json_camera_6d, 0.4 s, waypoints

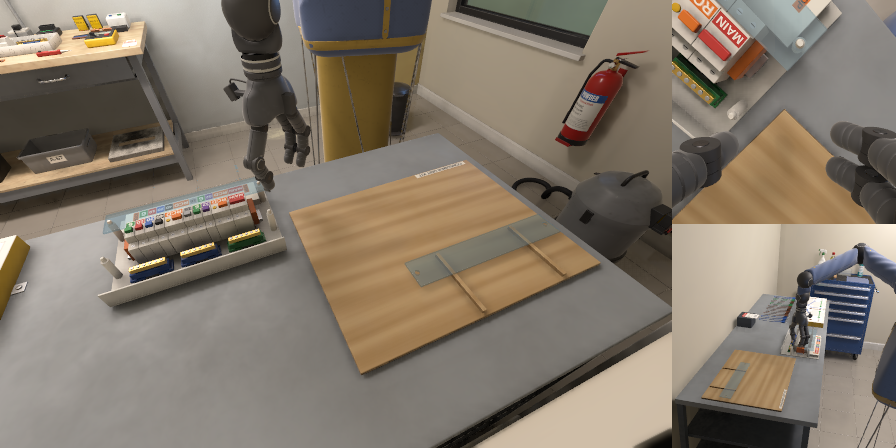R -109 -113 601, 3 71 70, 45 -64 62, 70, tips 0 -47 176, 15 45 178, -15 45 178. Base. Camera 1337, -3 -70 -71
{"arm": {"position": [-0.109, -0.113, 0.601], "rotation": [-0.893, -0.296, 0.338, 0.448, -0.641, 0.624], "gripper": 0.070, "thumb": [0.000, -0.047, 0.176], "index": [0.015, 0.045, 0.178], "middle": [-0.015, 0.045, 0.178]}, "base": [0.000, 0.000, 0.000]}

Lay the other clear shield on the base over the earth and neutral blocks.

{"arm": {"position": [0.005, -0.104, 0.588], "rotation": [-0.525, -0.582, 0.620, 0.850, -0.398, 0.346], "gripper": 0.070, "thumb": [0.000, -0.047, 0.176], "index": [0.015, 0.046, 0.178], "middle": [-0.015, 0.045, 0.178]}, "base": [0.000, 0.000, 0.000]}
